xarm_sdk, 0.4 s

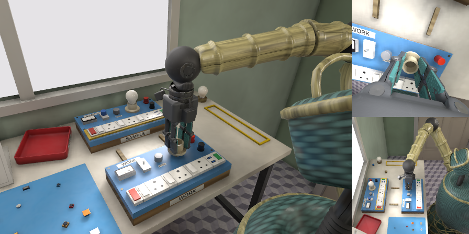R 436 127 88, 0 0 -100, 26 -96 0, 32. Camera -81 334 509, 80 -30 -52, -32 -94 5
arm.set_servo_cartesian([436.3, 126.7, 88.0, 179.8, -0.2, 15.2])
arm.set_gripper_position(241)

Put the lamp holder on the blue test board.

arm.set_servo_cartesian([436.7, 126.4, 83.1, 179.8, -0.1, 15.3])
arm.set_gripper_position(182)
